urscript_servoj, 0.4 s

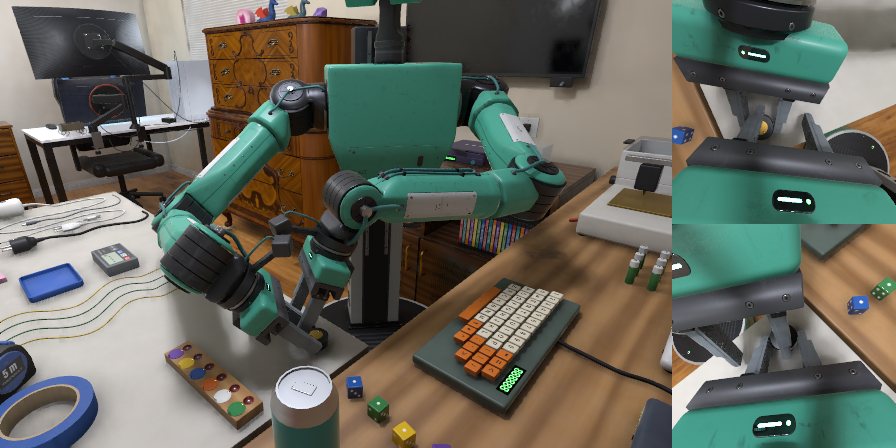R joints 48 39 -37 82 -85 93 -70, 634 -227 797, -12 66 -74, 98 18 -1, 39. L joints 73 -6 -77 69 72 -72 -9, 605 -241 810, 7 -41 -91, -98 -18 0, 56. Torso joints 513. Camera 1133 -214 1189, -92 6 -39, 7 100 -2
servoj([0.8366, 0.6731, -0.6514, 1.4268, -1.4813, 1.6179, -1.2270]) # right
rq_move(164) # right
servoj([1.2775, -0.1027, -1.3423, 1.2001, 1.2646, -1.2638, -0.1529]) # left
rq_move(125) # left
set_torso([0.513])

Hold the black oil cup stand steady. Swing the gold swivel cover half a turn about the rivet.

servoj([0.8358, 0.6744, -0.6506, 1.4279, -1.4795, 1.6188, -1.2264]) # right
rq_move(183) # right
servoj([1.2806, -0.0947, -1.3370, 1.2075, 1.2709, -1.2706, -0.1537]) # left
